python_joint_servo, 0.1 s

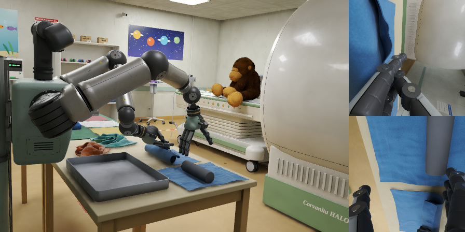R joints 121 1 -127 67 -61 32 -29, 678 -26 907, 20 3 -98, -97 -13 -20, 126, tips 0 -76 145, 23 74 147, 0 74 147, -23 74 147. L joints 125 5 -144 126 -72 -56 43, 621 169 891, 93 12 -35, 35 4 94, 0, tips 0 -24 141, 23 -9 155, 0 -35 158, -23 -10 155. Torso joints 572. Base. Camera 14 -1173 1233, 42 89 -15, 91 -42 5
right.servo_j([2.106, 0.013, -2.210, 1.166, -1.066, 0.555, -0.504])
right.gripper.move(0.126)
right.move_thumb(0.000, -0.076, 0.145)
right.move_index(0.023, 0.074, 0.147)
right.move_middle(0.000, 0.074, 0.147)
right.move_ring(-0.023, 0.074, 0.147)
left.servo_j([2.184, 0.095, -2.512, 2.194, -1.260, -0.973, 0.749])
left.gripper.move(0.000)
left.move_thumb(0.000, -0.024, 0.141)
left.move_index(0.023, -0.009, 0.155)
left.move_middle(0.000, -0.035, 0.158)
left.move_ring(-0.023, -0.010, 0.155)
torso.move(0.572)
base.move(0.000, 0.000, 0.000)

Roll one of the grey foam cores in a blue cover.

right.servo_j([2.104, 0.013, -2.210, 1.166, -1.065, 0.554, -0.503])
left.servo_j([2.160, 0.144, -2.499, 2.156, -1.210, -0.991, 0.644])
left.move_thumb(0.000, -0.036, 0.133)
left.move_index(0.023, -0.010, 0.156)
left.move_middle(0.000, -0.006, 0.155)
left.move_ring(-0.023, -0.009, 0.155)
